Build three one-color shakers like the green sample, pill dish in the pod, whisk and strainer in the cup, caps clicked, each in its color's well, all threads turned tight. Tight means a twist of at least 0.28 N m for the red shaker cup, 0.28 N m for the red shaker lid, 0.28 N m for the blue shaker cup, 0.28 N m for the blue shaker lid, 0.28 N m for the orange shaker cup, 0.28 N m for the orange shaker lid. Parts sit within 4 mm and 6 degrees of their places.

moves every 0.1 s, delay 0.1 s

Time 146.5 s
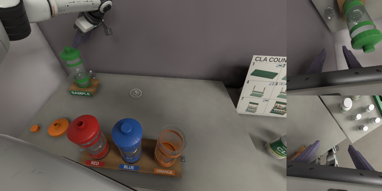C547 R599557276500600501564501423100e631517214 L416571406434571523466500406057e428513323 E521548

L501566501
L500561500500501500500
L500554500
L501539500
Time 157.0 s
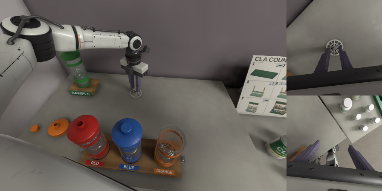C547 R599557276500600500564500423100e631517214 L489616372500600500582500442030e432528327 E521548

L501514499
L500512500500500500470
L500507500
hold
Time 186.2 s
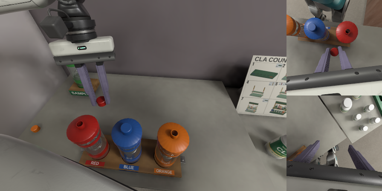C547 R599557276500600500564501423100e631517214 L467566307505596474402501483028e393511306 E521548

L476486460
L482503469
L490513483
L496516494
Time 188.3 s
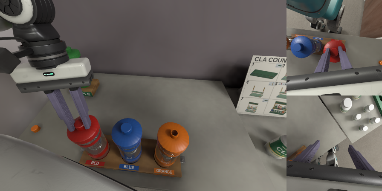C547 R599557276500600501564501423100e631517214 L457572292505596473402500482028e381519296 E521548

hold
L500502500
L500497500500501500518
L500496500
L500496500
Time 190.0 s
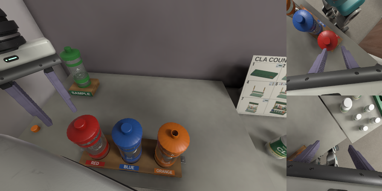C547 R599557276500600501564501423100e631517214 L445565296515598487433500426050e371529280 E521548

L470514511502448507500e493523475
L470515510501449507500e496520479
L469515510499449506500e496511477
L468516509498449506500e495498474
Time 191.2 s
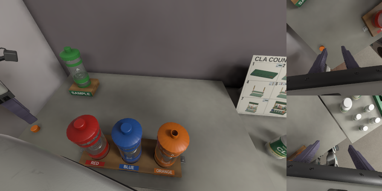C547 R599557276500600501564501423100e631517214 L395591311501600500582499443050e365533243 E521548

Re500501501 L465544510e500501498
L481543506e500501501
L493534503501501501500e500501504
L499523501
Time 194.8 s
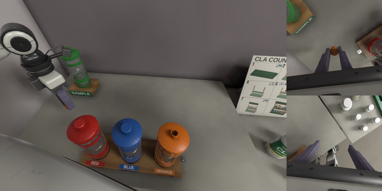C547 R599557276500600500564500423100e631517214 L427594328499600500581501442028e370531279 E521548

L561476500e531487547
L560476494
L559476488
L558477483
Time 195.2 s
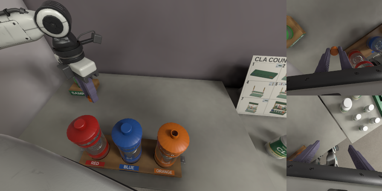C547 R599557276500600500564500423100e631517214 L457583328499600500581501442028e389525306 E521548

L556476478
L554476472e547480527
L552477467e548476521
L550478464e550477517
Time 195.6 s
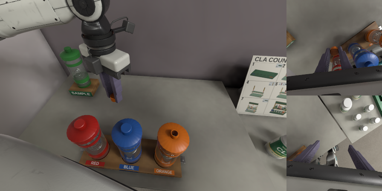C547 R599557276500600500564500423100e631517214 L478573319499600501581501442028e405519316 E521548

L549479462e553476512
L549481461
L549483460
L548487461
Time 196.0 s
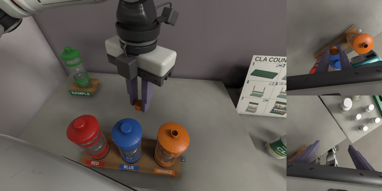C547 R599557276500600500564500423100e631517214 L500564303499600501581501442028e429508322 E521548

L542496466
L533506473
L519513485
L507516495
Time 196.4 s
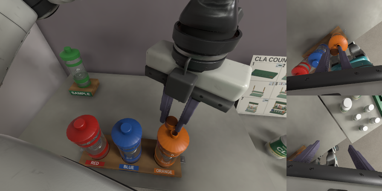C547 R599557276500600500564500423100e631517214 L518562288499600501581501442028e452502321 E521548

L500511500e498502501
hold
hold
hold
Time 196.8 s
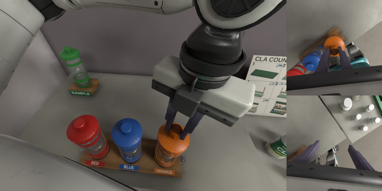C547 R599557276500600500564500423100e631517214 L520566287500600500582500442028e453503321 E521548

L501501501
L501502501
L501503500
L500504500
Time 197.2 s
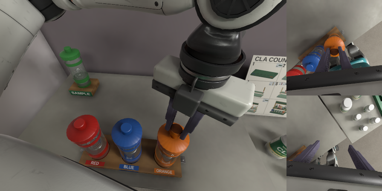C547 R599557276500600500564500423100e631517214 L520567287500600500581500442028e454503321 E521548

L500507500
L500509500
L500510500
L500510500
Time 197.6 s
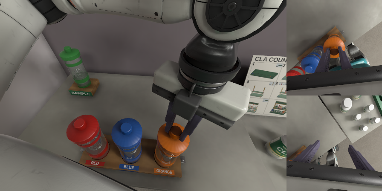C547 R599557276500600501564501423100e631517214 L520569287500600500581500442028e454504321 E521548

L500509500
L500510500
L500511500
hold
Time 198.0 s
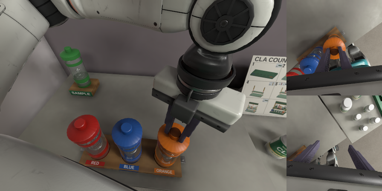C547 R599557276500600501564501423100e631517214 L521572287500600501581500442028e454506322 E521548

hold
hold
L500503500
L500498500499500500518
L500497500
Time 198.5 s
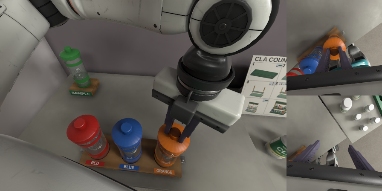C547 R599557276500600500564500423100e631517214 L520572287500600500581500442028e454506322 E521548

L500497500500500500500
L500497500
L500497500
L500497500
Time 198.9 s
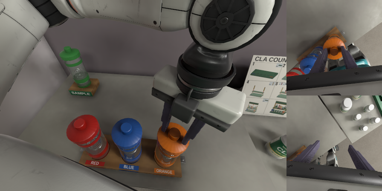C547 R599557276500600501564501423100e631517214 L520571287500600500581500442046e454506322 E521548

L500495500
L500487500
L496478501
L480468508
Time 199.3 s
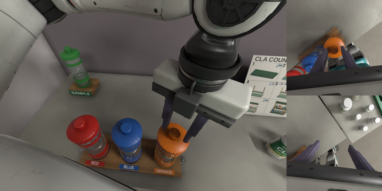C547 R599557276500600500564500423100e631517214 L520567287500600500581500442046e453504321 E521548

L463463514
L452472518
L451487519
L466502514e463507499
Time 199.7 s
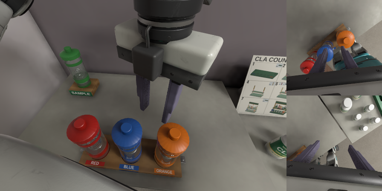C547 R599557276500600501564501423100e631517214 L504554293501600500581499442046e438501321 E521548

L483511507
L494510502
hold
hold
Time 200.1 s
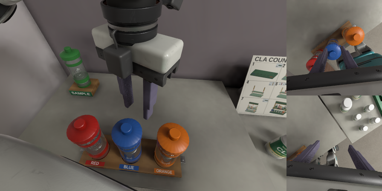C547 R599557276500600501564501423100e631517214 L497557296500600500581500442046e427504321 E521548

hold
hold
hold
hold
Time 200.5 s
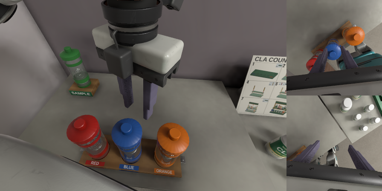C547 R599557276500600500564500423100e631517214 L497557296500600500581500442046e427504321 E521548

hold
hold
hold
hold
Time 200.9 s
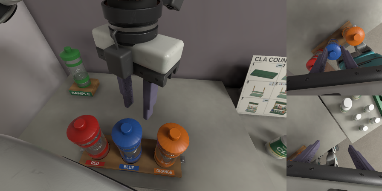C547 R599557276500600500564500423100e631517214 L497557296500600500581500442046e428504321 E521548

done
